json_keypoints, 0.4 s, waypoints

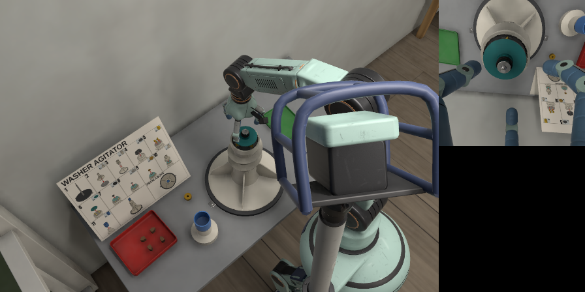R 398 24 379, 1 0 -100, 47 88 0, 87, tips 0 -51 146, 45 26 147, -45 26 147. Base. Camera -125 540 1463, 41 -33 -85, -69 -73 -5
{"arm": {"points": [396.6, 24.7, 499.3, 373.0, -22.7, 379.1, 423.5, 71.1, 379.4], "thumb": [0.0, -50.8, 146.5], "index": [44.6, 25.6, 146.9], "middle": [-44.7, 25.7, 146.7]}, "base": [0.0, 0.0, 0.000]}

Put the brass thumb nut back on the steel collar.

{"arm": {"points": [433.0, 104.0, 469.0, 432.7, 69.8, 349.1, 435.2, 137.3, 348.9], "thumb": [0.0, -30.2, 146.5], "index": [26.6, 15.3, 146.9], "middle": [-26.6, 15.4, 146.7]}}
